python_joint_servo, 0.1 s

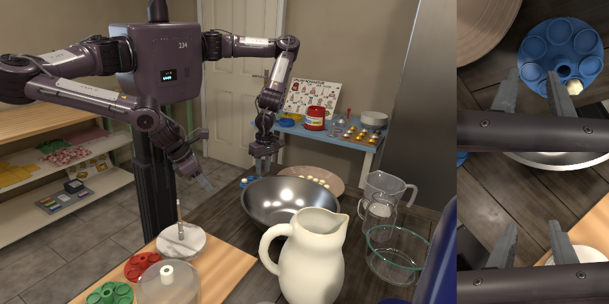R joints 88 64 -111 122 -39 -9 -100, 436 -122 153, 26 46 -85, 87 -50 0, 35. L joints 90 47 -123 112 -59 -12 -43, 385 204 57, 0 0 -100, -26 -97 0, 31. Torso joints 909. Base. Camera 1023 -602 618, -65 63 -43, 70 72 0
right.servo_j([1.541, 1.110, -1.937, 2.137, -0.674, -0.157, -1.739])
right.gripper.move(0.035)
left.servo_j([1.571, 0.814, -2.145, 1.951, -1.029, -0.207, -0.750])
left.gripper.move(0.031)
torso.move(0.909)
base.move(0.000, 0.000, 0.000)

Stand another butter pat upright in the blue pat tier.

right.servo_j([1.540, 1.110, -1.937, 2.137, -0.673, -0.158, -1.740])
left.servo_j([1.599, 0.871, -2.171, 1.850, -1.004, -0.139, -0.897])
